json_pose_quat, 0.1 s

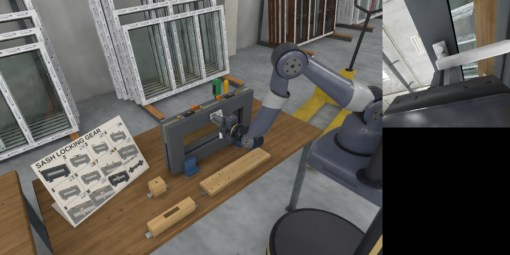R 538 322 995, 100 2 0, 0 -1 -100, 14. Base. Camera -200 962 1629, 68 -46 -57, -60 -80 -6
{"arm": {"position": [0.538, 0.322, 0.995], "rotation": [0.501, -0.509, 0.491, -0.498], "gripper": 0.014}, "base": [0.000, 0.000, 0.000]}

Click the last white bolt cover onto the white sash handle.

{"arm": {"position": [0.553, 0.322, 0.995], "rotation": [0.503, -0.509, 0.493, -0.495], "gripper": 0.000}}
